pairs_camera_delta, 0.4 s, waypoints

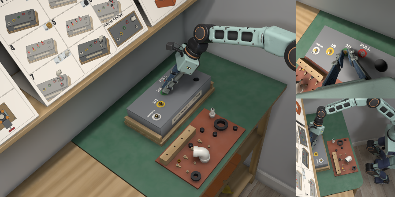R 74 -48 1364, -45 64 63, -4 -72 70, 17. Base. Camera 1871, -10 -69 -71

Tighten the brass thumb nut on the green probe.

position x=-11 y=+5 z=+0 rotation rx=+0.0 ry=+0.1 rz=+0.1 | base forward=+0 left=+0 turn_left=+0.0
